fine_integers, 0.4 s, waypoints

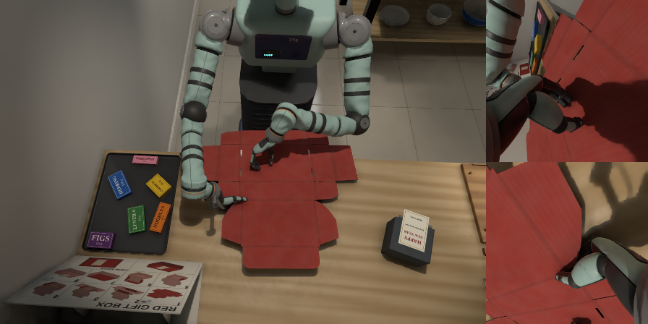R 609 -102 890, -21 94 -26, 18 -22 -96, 0, tips 12 32 104, 18 42 105, 3 43 105. L 465 -40 888, 42 20 -88, -30 95 7, 30, tips 13 -18 105, 18 -60 105, 3 -61 105. Base. Camera 961 -50 1924, -43 -6 -90, -8 100 -3
60947,-10228,88998,-18030,-3212,659,0,1247,3171,10414,1751,4243,10514,296,4256,10545,46458,-4027,88803,-3878,26444,1995,3023,1300,-1774,10450,1754,-6020,10482,308,-6094,10510,0,0,0

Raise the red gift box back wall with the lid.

58987,-10437,90748,-16862,-7201,-2839,0,1447,4422,9985,1691,3384,10171,362,3785,10289,46442,-4040,87560,-3866,26401,1920,3016,1246,-1776,10453,1784,-6127,10507,383,-6142,10549,-76,2,0
